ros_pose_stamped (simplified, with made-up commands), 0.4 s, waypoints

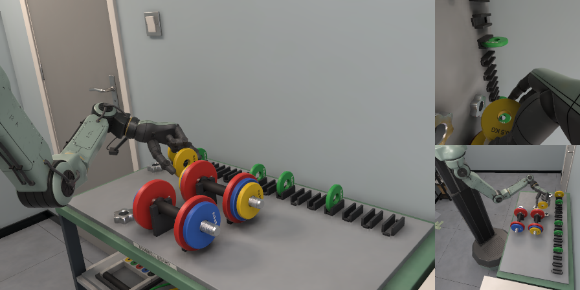R 451 453 111, 51 -62 -59, 81 59 8, 54, tips 21 6 149, 20 105 150, 8 54 76, -13 51 68. Base. Camera 387 -696 554, 13 93 -33, 98 -17 -8
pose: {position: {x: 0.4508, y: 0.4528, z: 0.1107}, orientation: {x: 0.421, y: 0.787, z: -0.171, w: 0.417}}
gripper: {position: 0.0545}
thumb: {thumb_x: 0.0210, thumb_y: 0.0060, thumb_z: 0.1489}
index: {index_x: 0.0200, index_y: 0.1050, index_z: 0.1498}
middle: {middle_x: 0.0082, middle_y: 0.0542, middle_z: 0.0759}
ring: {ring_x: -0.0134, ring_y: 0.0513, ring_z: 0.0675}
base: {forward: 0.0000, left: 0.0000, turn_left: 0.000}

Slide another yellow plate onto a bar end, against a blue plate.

pose: {position: {x: 0.3281, y: 0.3676, z: 0.1116}, orientation: {x: 0.423, y: 0.785, z: -0.176, w: 0.417}}
gripper: {position: 0.0394}
thumb: {thumb_x: 0.0211, thumb_y: 0.0511, thumb_z: 0.1419}
index: {index_x: 0.0238, index_y: 0.0593, index_z: 0.1417}
middle: {middle_x: 0.0082, middle_y: 0.0535, middle_z: 0.0765}
ring: {ring_x: -0.0133, ring_y: 0.0505, ring_z: 0.0680}
base: {forward: 0.0001, left: 0.0000, turn_left: 0.000}
